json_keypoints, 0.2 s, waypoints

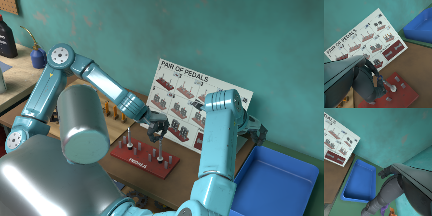R 422 -340 361, 0 0 -100, 97 -26 0, 96, tips 15 -12 123, 21 106 124, 4 106 125. L 497 15 135, 0 -12 -99, -100 -7 1, 5, tips 18 -32 107, 19 -60 108, 6 -43 68. Base. Camera -293 -671 1067, 61 52 -60, 66 -75 1
{"right": {"points": [421.9, -340.6, 480.8, 365.9, -325.5, 360.8, 478.0, -355.4, 360.8], "thumb": [15.0, -12.1, 123.1], "index": [21.2, 105.6, 124.2], "middle": [4.0, 106.3, 125.3]}, "left": {"points": [496.5, 30.3, 253.6, 484.0, 14.6, 134.6, 509.1, 16.4, 134.4], "thumb": [18.0, -31.5, 106.8], "index": [18.6, -60.0, 108.3], "middle": [6.5, -43.4, 67.9]}, "base": [0.0, 0.0, 0.000]}

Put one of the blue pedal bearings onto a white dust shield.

{"right": {"points": [421.8, -340.2, 481.0, 365.8, -325.2, 361.0, 477.9, -355.0, 361.0], "thumb": [15.0, -12.0, 123.1]}, "left": {"points": [496.7, 29.2, 245.8, 485.7, 13.4, 126.9, 508.0, 15.1, 126.7], "thumb": [18.0, -32.9, 105.6], "index": [19.1, -56.7, 106.8], "middle": [6.5, -43.4, 68.0]}}
